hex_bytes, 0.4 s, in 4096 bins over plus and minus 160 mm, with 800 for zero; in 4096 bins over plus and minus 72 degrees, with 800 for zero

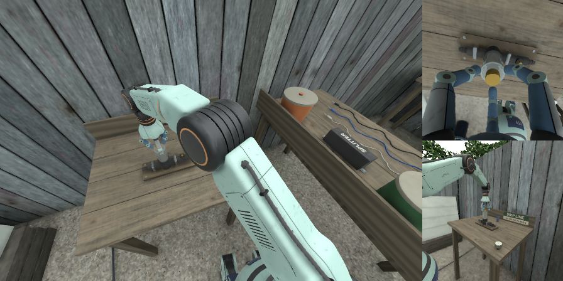R -235 525 421, -1 100 0, 100 1 0, 48, tips 0 -32 147, 28 15 147, -28 16 146. Base. Camera 700, 0 76 66, 100 0 0

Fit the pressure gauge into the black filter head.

7DA8E66897FE7FE6E9A93800800800800800800800800800800800800
